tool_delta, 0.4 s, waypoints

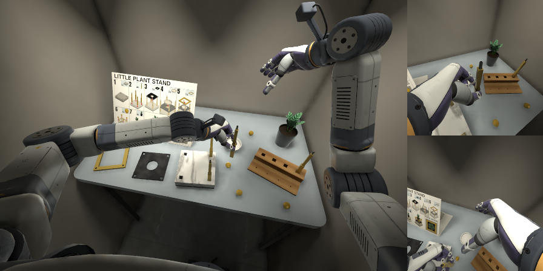R 188 269 466, -52 85 10, 19 0 98, 96, tips 15 -12 123, 21 106 124, 4 106 125, -13 107 122, -28 104 102. L 105 471 374, 59 78 -22, -35 0 -94, 2, tips 15 -34 124, 16 -58 125, 6 -44 67, -9 -40 59, -20 -38 57. Base. Camera 1480, 0 75 66, 100 0 0

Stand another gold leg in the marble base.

R500500500500500500500 L357509421513500484498t501489497i502510496m500500500r500500500l501499500 B500500500
